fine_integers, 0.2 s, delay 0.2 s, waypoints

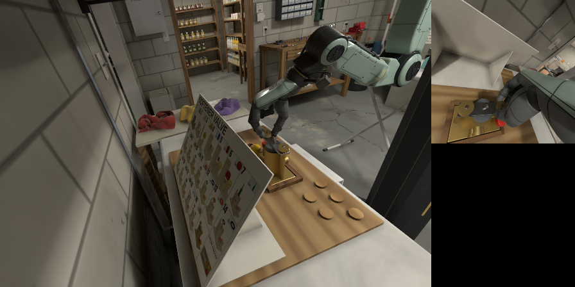R 484 213 156, 3 0 -100, 100 -5 3, 16, tips 20 38 148, 31 73 150, 7 75 150, -13 51 67. Base. Camera 499 752 476, 24 -80 -55, -97 -20 -13
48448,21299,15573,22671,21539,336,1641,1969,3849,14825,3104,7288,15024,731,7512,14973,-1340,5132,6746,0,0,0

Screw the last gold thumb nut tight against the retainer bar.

48403,21085,15653,22681,21510,310,326,2070,3849,14825,3104,7288,15124,731,7412,14973,-1337,5093,6767,24,0,-6
